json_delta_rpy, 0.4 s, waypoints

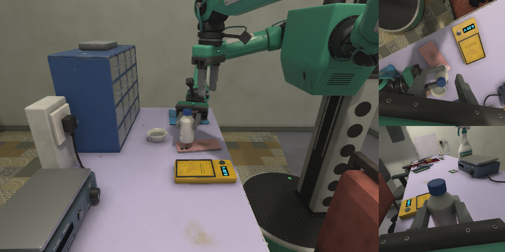R 591 248 90, 23 96 -16, 97 -24 0, 44. L 534 270 214, 0 0 -100, 58 81 0, 54. Camera 618 888 375, -5 -91 -41, -100 4 3

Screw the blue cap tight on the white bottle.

{"right": {"position": {"x": 36.2, "y": 35.6, "z": -1.9}, "rotation": {"roll": -0.1, "pitch": 0.0, "yaw": -10.9}, "grip": 0.32}, "left": {"position": {"x": -23.2, "y": 40.4, "z": 21.9}, "rotation": {"roll": 0.1, "pitch": 0.5, "yaw": 6.9}}}
